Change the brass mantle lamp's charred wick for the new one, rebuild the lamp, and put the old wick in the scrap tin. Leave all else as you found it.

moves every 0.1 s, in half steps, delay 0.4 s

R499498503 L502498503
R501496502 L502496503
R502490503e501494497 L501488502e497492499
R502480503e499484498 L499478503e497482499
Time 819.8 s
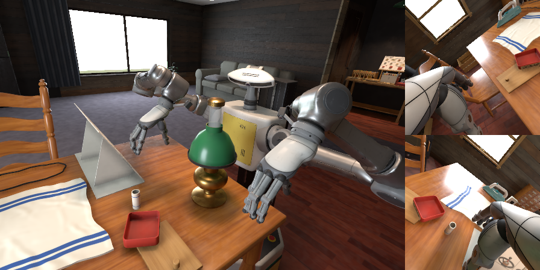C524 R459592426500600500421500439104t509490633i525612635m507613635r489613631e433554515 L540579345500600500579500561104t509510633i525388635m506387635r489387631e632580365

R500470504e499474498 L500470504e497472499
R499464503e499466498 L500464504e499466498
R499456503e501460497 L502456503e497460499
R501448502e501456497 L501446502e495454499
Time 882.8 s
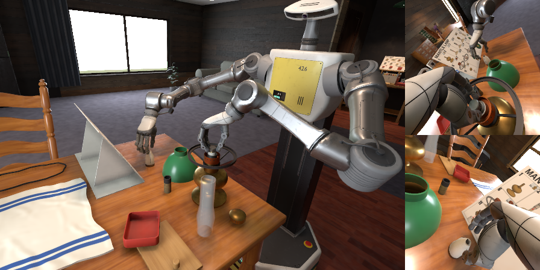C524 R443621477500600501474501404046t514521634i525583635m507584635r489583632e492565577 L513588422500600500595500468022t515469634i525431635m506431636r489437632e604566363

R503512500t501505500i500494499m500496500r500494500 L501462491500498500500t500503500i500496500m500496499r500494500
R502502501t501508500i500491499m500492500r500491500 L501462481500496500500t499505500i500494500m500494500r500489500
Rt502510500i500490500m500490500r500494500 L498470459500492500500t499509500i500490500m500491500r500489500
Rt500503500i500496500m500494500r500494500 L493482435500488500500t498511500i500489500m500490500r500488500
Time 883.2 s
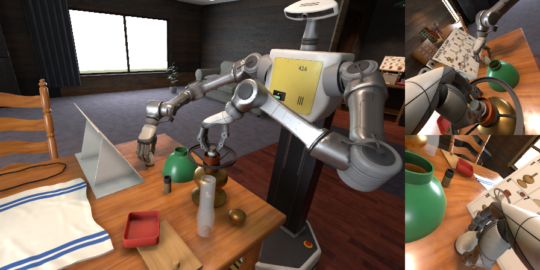C524 R443631476500600500474500404047t513519634i525583636m507583635r489583632e494571575 L513586422499600500595500468026t515471634i525429635m506428636r489433632e604566363

Rt500499500i499500500m500501500r500496500 L489496413500482500500t498510500i500490500m500490500r500488500
R503496500t500506498i499498499m500500499 L489502400502476501500t499507500
R503484500t501514497i499494499m500498499 L489504393500472500500
R503468500t501518496i499491498m500495499 L489502396500474500500
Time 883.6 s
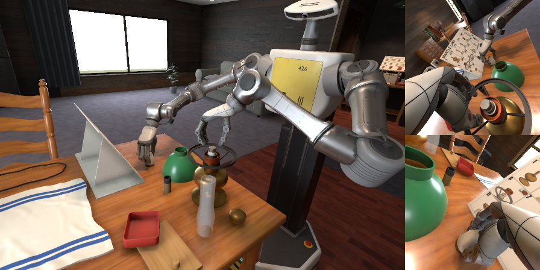C524 R443633476500600500474500404033t514525634i525574636m507575635r489574632e494572575 L512580416500600500596500472041t514478634i525420636m506420635r489422632e604561361

R505446496t501515497i499490498 L491506407500478500500
R510428490500498500500t501515496i499489497m500493498r500499500 L492512420500482500500
R519414477500496500500t501515496 L496518445499488502500
R529408464t501515496 L500520470499494502500
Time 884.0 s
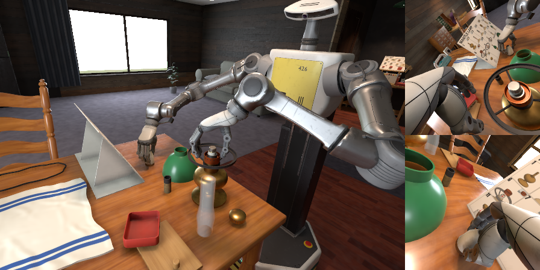C524 R443631476500600500474500404032t515527634i525575635m507576635r489571632e494571575 L510580395500600500599500489057t513486634i525413635m506412635r489412632e610559357

R539412449500496500500t501516497 L501514488
R546422440501494498500t501516497
R552432432500494497500t501516496
R554440426498494499500t501516496
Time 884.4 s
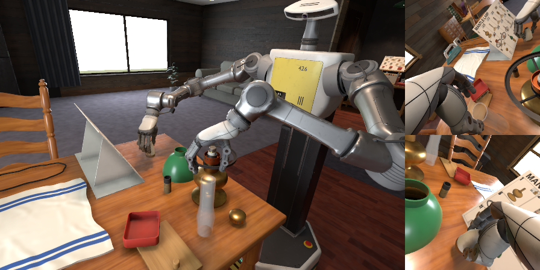C524 R445616473499600500475500403031t515527634i525575635m507575635r489570632e492566576 L508583381500600501600500500058t513486634i525412635m506412635r489411632e614559356

R560444425500494500500t501516496
R564446425500492500500t501516496
R569446429500492500500t501516496
R571446433498494499500t500516496
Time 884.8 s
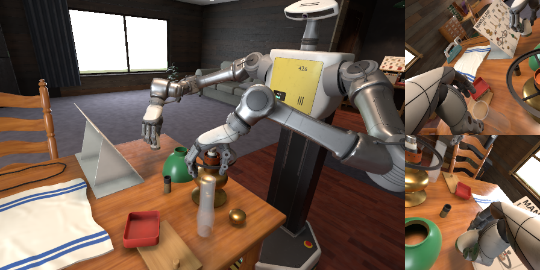C524 R453602462500600500478500402031t515527634i525574635m507575635r489570632e487562570 L508584380500600501600500500058t513486634i525412635m506412635r489411632e615560356

R576448439498494499500t500516496
R580448444500492500500t500516496
R582448448500492500500t500516496
R584448452500494500500t500516496
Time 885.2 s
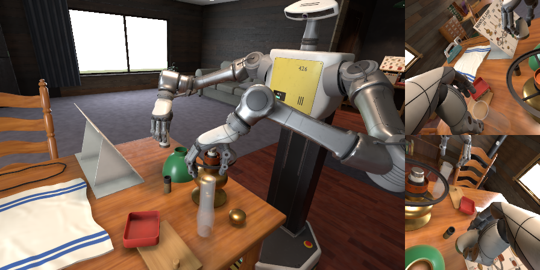C524 R468590445500600500483500401031t515527634i525574635m507575635r489570632e483561557 L508584380500600500600500500058t513486634i525412635m506412635r489411632e615560356

R588448458498494499500t500516496
R590450461t500516496
R591460463500496500500t500516496m499495499
R589472463500496500500t500516496
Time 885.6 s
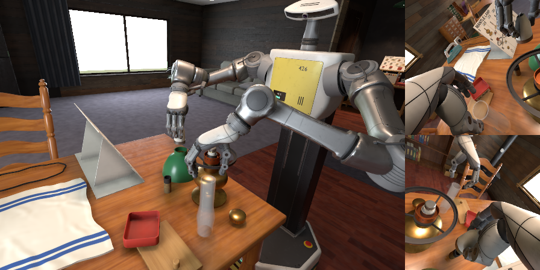C524 R485579434500600500488500401031t515527634i525574635m507575635r489570632e480559543 L508584380500600501600500500058t513486634i525412635m506412635r489411632e615560356

R576494471501496498500t500516496
R557516480501496498500t500516496
R534528490t500516496
R515528496t500516496
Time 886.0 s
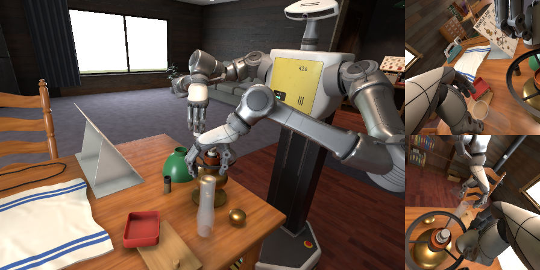C524 R503570426499600500491500400031t515527634i525574635m506575635r489570632e479557529 L508584380500600501600500500058t513486634i525412635m506412635r489411632e615560356

R504518501t500516496
R502506501t500516496
Rt500516496
Rt499516496
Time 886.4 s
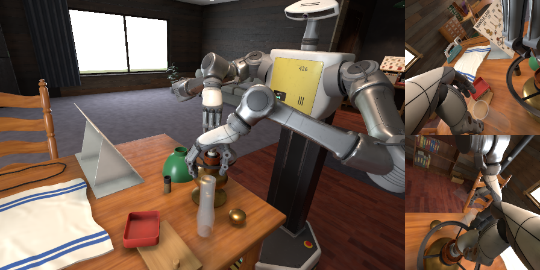C524 R513574422500600501493501400031t515527634i525574635m506575635r489570632e481559520 L508584379500600501600500500058t513486634i525412635m506412635r489411632e615560356

Rt499516496
Rt499516496
R500498503t499516496
R499498504t499516496 L500498503
R501498506499500502500t499516496
Rt499516496
Rt499516496
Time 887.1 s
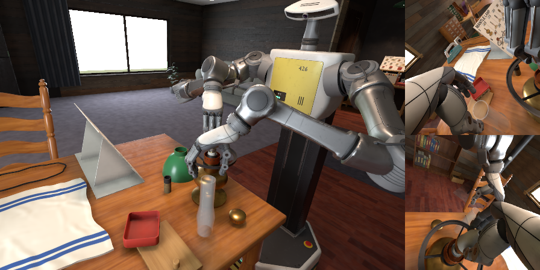C524 R513576421500600500493500400031t515527634i525574635m506575635r489570632e481561520 L508584380500600501600500500058t513486634i525412635m506412635r489411632e615560356

Rt499516496
R500500500t499516496 L500498503
R500502500t498516496
R500506503500500503500t498516496
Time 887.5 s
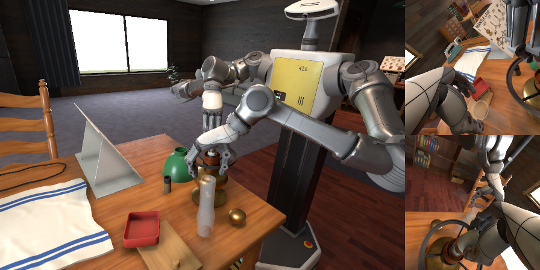C524 R513575422500600500493500400031t515527634i525574635m506575635r489570632e481561521 L508584380500600501600500500058t513486634i525412635m506412635r489411632e615560356

R500508503t498516496
R502508501t498516496m501495498
R502510501t498516496
R503510502t498516496
R502510501t498516496
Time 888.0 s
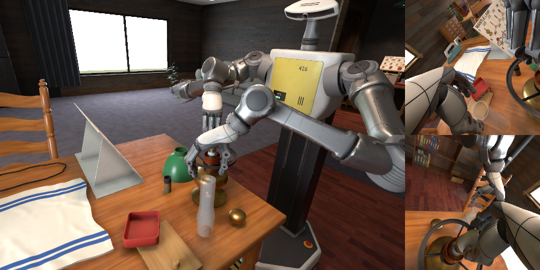C524 R513577422499600500493500400031t515527634i525574635m506575635r489570632e481561521 L508584380500600501600500500058t513486634i525412635m506412635r489411632e615560356

R502508501t498516496
R500508503t498516496
R500508503t498516496
R502510501t498516496
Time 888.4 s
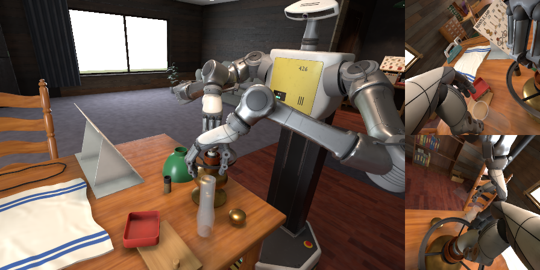C524 R513579422499600500493500400031t515527634i525574635m507575635r489570632e482562522 L508584380500600501600500500058t513486634i525412635m506412635r489411632e615560356

R503510502t498516496
R503510502t498516496
R502510501498496499500t498516496
R502510501498490499500t498516496i500490498
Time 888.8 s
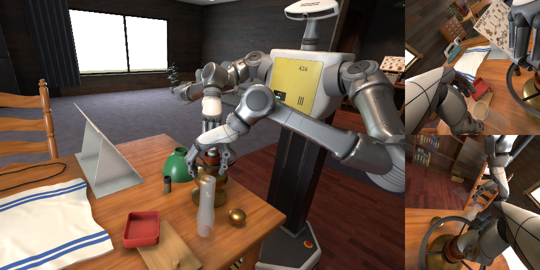C524 R513581422498600500493500400031t515527634i525574635m507575635r489570632e482564522 L508584380500600501600500500058t513486634i525412635m506412635r489411632e615560356

R500508503500484500500t498516496
R500508503500482500500t498516496
R499508502500482500500t498516496
R502508501500482500500t498516496
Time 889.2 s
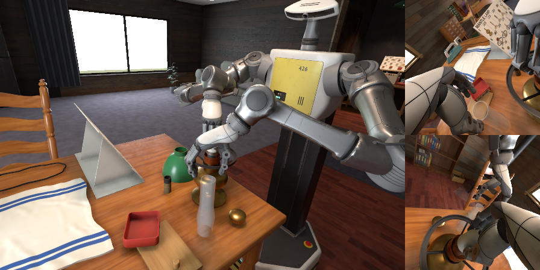C524 R513584422499600500495500400031t515527634i525574635m507575635r489570632e483565523 L508584380500600501600500500058t513486634i525412635m506412635r489411632e615560356

R502508501500484500500t498516496
R502510501500484500500t498516496
R500510503500486500500t498516496
R502508501t498516496
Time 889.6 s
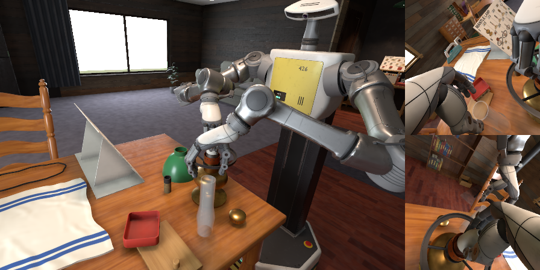C524 R513586422499600500508500400031t515527634i526574635m507575635r489570632e483565525 L508584380500600501600500500058t513486634i525412635m506412635r489411632e615560356

R502506501t498516496
R502504501t498516496
Rt498516496
Rt498516496
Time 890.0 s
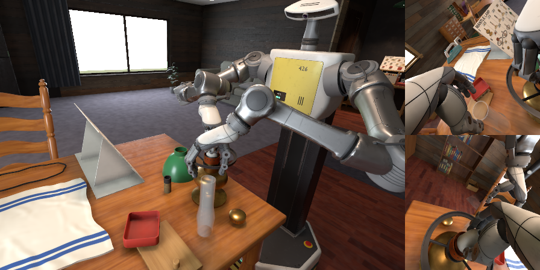C524 R513588422499600500518500402031t515527634i526574635m507575635r489570632e482565526 L508584380500600501600500500058t513486634i525412635m506412635r489411632e615560356

Rt498516496 L502498501
Rt499509498i499495499m500497499 L503504502t501497500i500503500m500503500r500503500
Rt500501500i500499500m500499500 L504514501t501493500m500501500r500504500
Rt500499500i500501500m500501500r500501500 L506530499t500497500i500501500m500501500r500501500
L504546501t500498500i500501500m500501500r500501500
R503500502500498500500t500499500i500501500m500501500r500502500 L502548501t500501500m500502500
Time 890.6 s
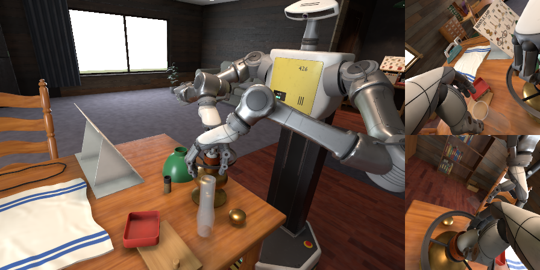C524 R513589422499600500518500402031t515527634i526574635m507575635r489570632e482565526 L508584380500600501600500500058t513486634i525412635m506412635r489411632e615560356

Ri500501500m500501500r500502500 L502540501t500501500
R500492503t500498500i500503500m500503500r500503500 L502524501t500498500i500503500m500503500r500503500
R500478503t499494500i500506500m500506500r500508500 L503510502t501494500i500506500m500505500r500506500
R502462501t499491500i499509500m500509500r500512500 Lt502491500i500509500m500508500r500509500
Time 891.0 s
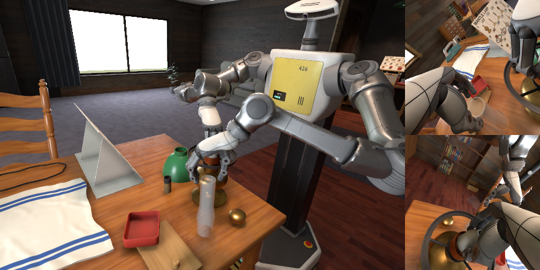C524 R513589422499600500518500402035t514525634i526576636m507576635r489571632e483565526 L508590380500600501600500500051t513482634i525415635m506414635r489414632e616563357

R502450501m499507500r500512500 Lt502491500i500505500m500510500r500506500
R502444501t500501500i499499500m499499500r500503500 Lt500501500i500501500m500505500r500506500
R500440503500502500500t500499500i499500500m499500500r500502500 Lt500492498i499505499m500501499r500504500
R494446505t499496500i500504500m500504500r500504500 L502492501t501482496i499510498m500503498
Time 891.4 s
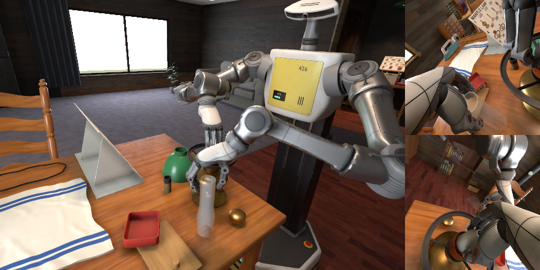C524 R513587422499600500519500402041t514523634i526579636m507580635r489575632e482564526 L508597380500600501600500500046t514480634i525418636m506418635r489417632e617566358

R482454511500504500500t499492500i500509500m500509500r500509499 L502476501498500499500t502481496
R465474521500508500500t499491500i500510500m500510500r500510499 L500452503t501481495i499512497m500506498
R444498533500512500500m500506500 L500428503500502500500t501480495i498513497
R432524542500514500500r500503500 L501408506t501479495i498514497m500507498
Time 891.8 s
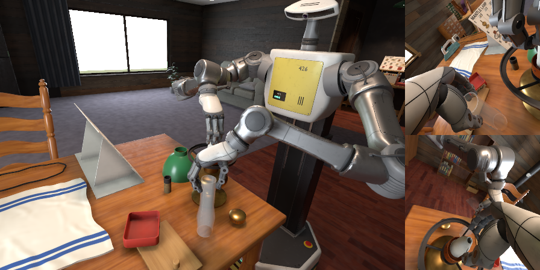C524 R513577422499600500519500402049t513518634i525583636m506584635r489584632e480557524 L508597380500600501600500500039t514477634i525422636m506422636r489426632e618566358

R425540549500518500500 L501396506500504500500t502477493i498515496m500508498
R427548556500522500500 L503388507500506500500t502474492i498517496
R435550566500524500500 L501382508500508500500t502474492
R449550577500524500500 L502382511500508500500t502474492
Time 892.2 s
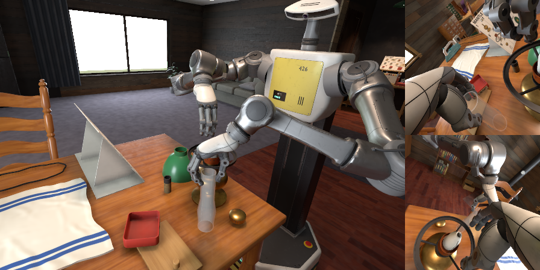C524 R506571425499600500514500401070t512509634i525594636m506595635r489595631e478553529 L508588379500600500600500500036t514475634i525422636m506422635r489427632e616562357

R460550585500524500500 L504382515500508500500t502475492m500509497
R473552589500522500500 L505386524500508500500t502475492
R481556587500522500500 L505392531500508500500t501475492
R485560578500518500500 L507408542501506498500t501475492
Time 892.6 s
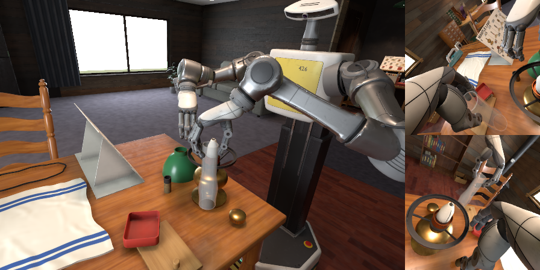C524 R492579435499600500501500400071t511507634i525595636m506595635r489596631e479557545 L508569380500600500600500497036t515474634i525422636m506422635r489427632e612549353

R491560560503514500500 L509432556501506498500t501475492
R495554538503510500500 L511450573500506500500t501475492
R499544519502506501500 L514458589500508500500t501475492
R500528507500504500500 L516460601500508500500t501475492
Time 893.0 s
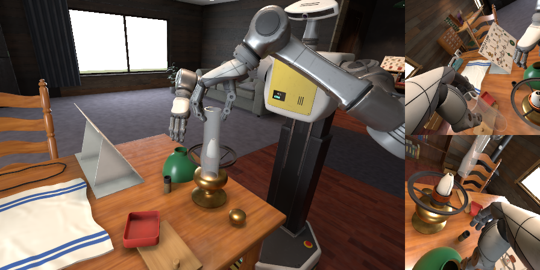C524 R483592454500600499482499402071t511507634i525595636m506595635r489596631e485562566 L509543385499600500599501490036t515474634i525422636m506422635r489427632e606535353

R503512502500502500500 L515462602500506500500t501475492
L515476592500504500500t501475493
L513498574500504500500t501475493
L512518548t501475492
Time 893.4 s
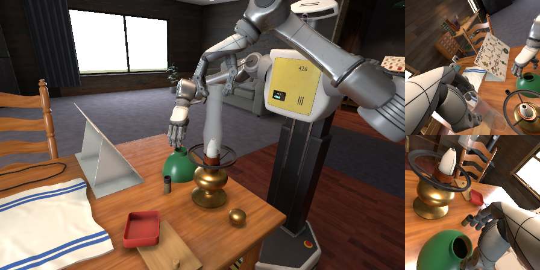C524 R481603463500600500475500403071t511507634i525595636m506595635r489596631e491566575 L510531400500600500599500485036t515474633i525422636m506422635r489427632e599528355

L508528523503502500500t501475492
L506524509t501475492
L503512502t501475492
Lt500475493
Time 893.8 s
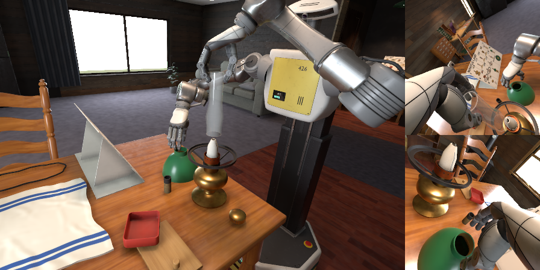C524 R481605464500600500474500403071t511507634i525595636m506595635r489596631e492567576 L512527419500600499598500482036t515474634i525422636m506422635r489427632e590523360

Lt500475493
Lt500475493
Lt500475492i499517495
Lt500475492
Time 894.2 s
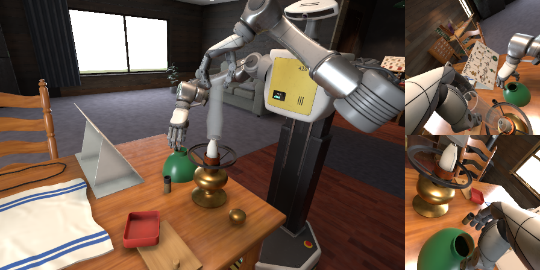C524 R481605463500600500474500403071t511507634i525595636m506595635r489596631e492567575 L513532422500600500598500481036t515474633i525422636m506422635r489427632e589526360

R504496498 L505498496t500475492
Lt500475493
R504498498 Lt500475493
L506498499t500475493
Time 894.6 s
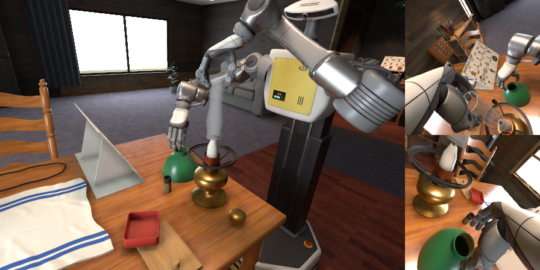C524 R481605464500600500474500403071t511507634i525595636m506595635r489596631e492567575 L513532422500600500598500481036t515474634i525422636m506422635r489427632e589526360

Lt500475493i498516496
L504500501t500474493
L502508501t500474493
L502522501t500474492
